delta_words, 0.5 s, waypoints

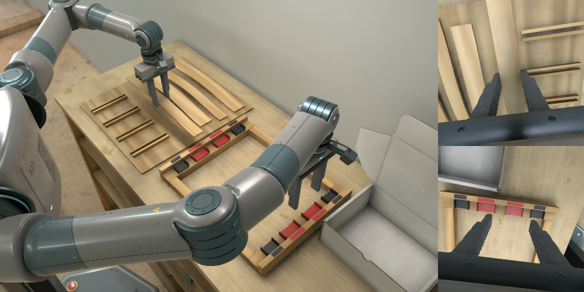R 174 825 625, 0 100 -1, -76 0 -65, 72. L -250 916 1130, 0 100 0, -77 0 -63, 37. Base. Camera 1033, -3 72 70, 100 5 0

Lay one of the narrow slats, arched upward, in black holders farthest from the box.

R left 1 L right 102 near 197 ccw 1 close 37 B500500500
